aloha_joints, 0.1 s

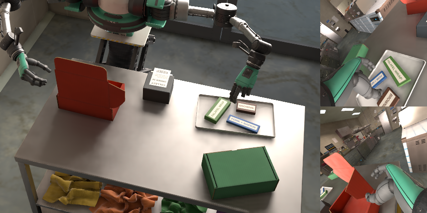R joints 92 67 -81 100 135 -33 23, 575 -136 167, -11 90 -42, 99 12 0, 53, tips 15 13 124, 24 81 126, 6 81 125, -9 40 66, -21 40 60. L joints 101 101 -77 73 113 -77 -48, 394 644 125, 0 0 -100, -94 33 0, 67, tips 15 -6 124, 24 -88 125, 6 -88 125, -10 -40 66, -22 -39 59. Torso joints 200. Base. Camera 1796 602 1474, -67 -14 -73, -25 97 5
[1.762, 1.764, -1.348, 1.274, 1.970, -1.351, -0.835, 0.69, 0.015, -0.006, 0.124, 0.024, -0.088, 0.125, 0.006, -0.088, 0.125, -0.010, -0.040, 0.066, -0.022, -0.039, 0.059, 1.598, 1.175, -1.409, 1.741, 2.352, -0.570, 0.395, 0.55, 0.015, 0.013, 0.124, 0.024, 0.081, 0.126, 0.006, 0.081, 0.125, -0.009, 0.040, 0.066, -0.021, 0.040, 0.060, 0.200, 0.000, 0.000, 0.000]

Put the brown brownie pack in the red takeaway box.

[1.841, 1.768, -1.407, 1.209, 1.884, -1.324, -0.750, 0.70, 0.015, -0.006, 0.124, 0.024, -0.088, 0.125, 0.006, -0.088, 0.125, -0.010, -0.040, 0.066, -0.021, -0.039, 0.059, 1.590, 1.173, -1.410, 1.738, 2.355, -0.568, 0.387, 0.54, 0.015, 0.013, 0.124, 0.024, 0.081, 0.126, 0.006, 0.081, 0.124, -0.009, 0.040, 0.066, -0.021, 0.040, 0.060, 0.202, 0.000, 0.000, 0.000]
